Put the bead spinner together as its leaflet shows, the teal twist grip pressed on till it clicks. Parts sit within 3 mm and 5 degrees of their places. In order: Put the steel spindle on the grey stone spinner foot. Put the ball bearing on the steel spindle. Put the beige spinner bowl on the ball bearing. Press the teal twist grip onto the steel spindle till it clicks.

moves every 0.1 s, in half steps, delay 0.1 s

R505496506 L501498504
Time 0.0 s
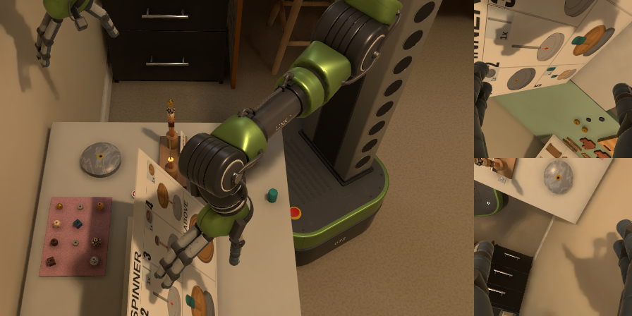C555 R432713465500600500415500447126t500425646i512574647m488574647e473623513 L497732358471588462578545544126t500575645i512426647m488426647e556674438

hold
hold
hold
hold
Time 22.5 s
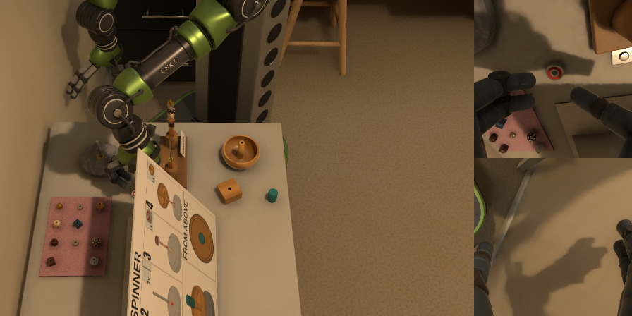C555 R416823530467587463432451446126t500425646i512574647m488574647e447697587 L459787427487599492594510469032t500525630i512476631m488476631e509695489

L501536502
L501522502
L501510502
hold
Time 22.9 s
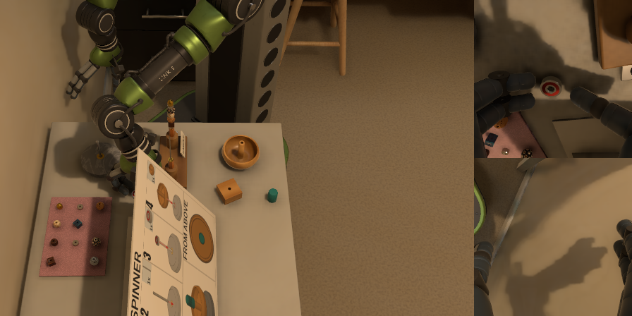C555 R416823530467587463432451446126t500425646i512574647m488574647e447697587 L459792427487599492594510469032t500525630i512476631m488476631e507695488

hold
Lt500501500
hold
Lt500496500i500504500m500504500
L501502502t500495500i500505500m500505500
Li500505500m500505500
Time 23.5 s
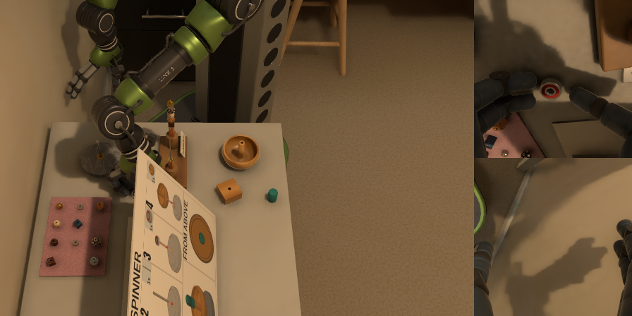C555 R416823530467587463432451446126t500425646i512574647m488574647e447697586 L459792427487599492594510469027t500522629i512478631m488478631e507695488

L500502500t500495500i500505500m500505500
Lt500496500i500505500m500505500
Lt500496501i500505500m500505500
Lt500496501i500505500m500505500
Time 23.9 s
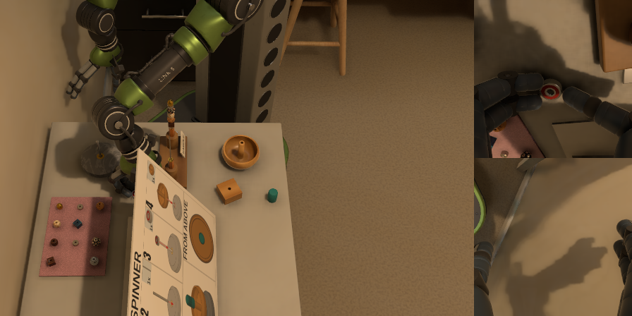C555 R416823530467587463432451446126t500425646i512574647m488574647e447697586 L459793427487599492594510469015t500517629i512484631m488484631e507695488

Lt500496501i500505500m500505500
Lt500498500i500502500m500502500
Lt500499499i500502499m500501499
Lt500497498i500503498m500503498
Lt500497498
L503498501
L503486501
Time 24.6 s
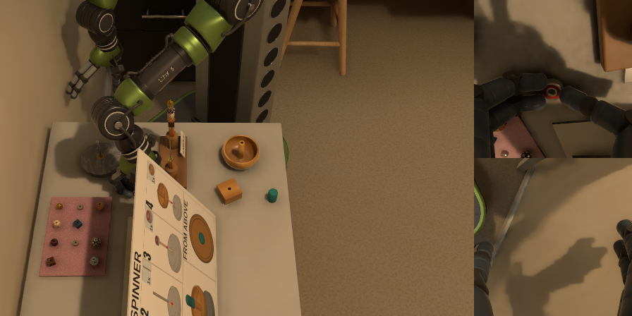C555 R416823530467587463432451446126t500425646i512574647m488574647e447697586 L459793427486599492594510469011t500515629i512486631m488486631e507695488

L501472502
L497450503
L489430504500502500500
L470410512502510499500
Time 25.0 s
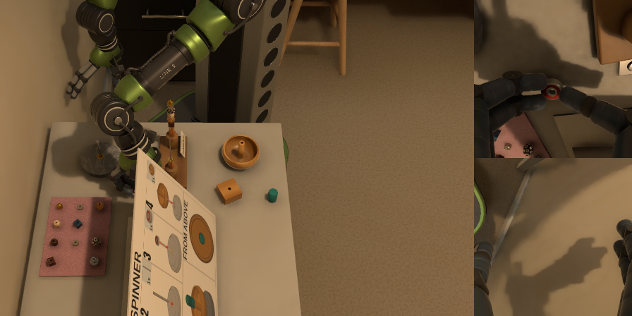C555 R416823530467587463432451446126t500425646i512574647m488574647e447697587 L458787427486599492594510468011t500515629i512486631m488486631e509695490

L448396520506518498500
L422396537509528496500
L407406553510534494500
L408430579512540493500
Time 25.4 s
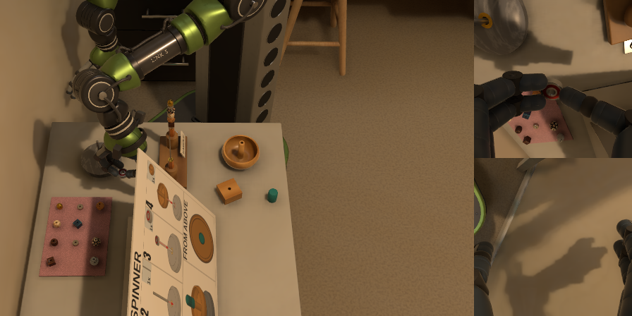C555 R416823530467587463432451446126t500425646i512574647m488574647e447697587 L450773431487599496591510460011t500515629i512486631m488486631e509695491

L419452596512540493500
L441474596513536495500
L460486580509528496500
L478494554
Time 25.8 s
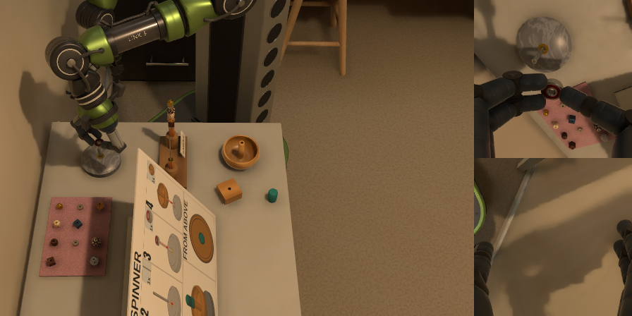C555 R416823530467587463432451446126t500425646i512574647m488574647e447697587 L437766446491599505580510441011t500515629i512486631m488486631e504695493

hold
hold
hold
hold
